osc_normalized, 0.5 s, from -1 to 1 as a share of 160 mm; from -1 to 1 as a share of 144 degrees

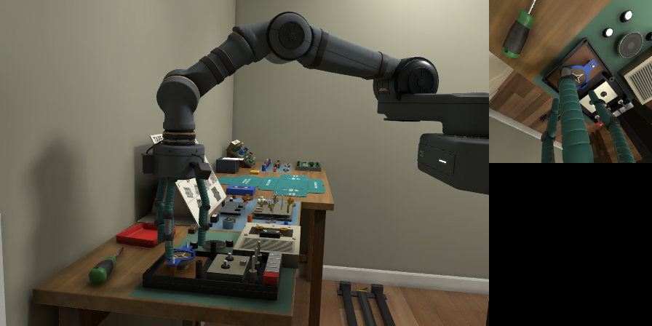R 641 86 80, 1 0 -100, -1 -100 0, 84. Base. Camera 399 845 350, 14 -98 -13, -99 -15 3

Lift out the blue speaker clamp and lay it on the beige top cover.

[0.001, 0.002, -0.109, 0.000, 0.000, 0.000, -0.31, 0.000, 0.000, 0.000]
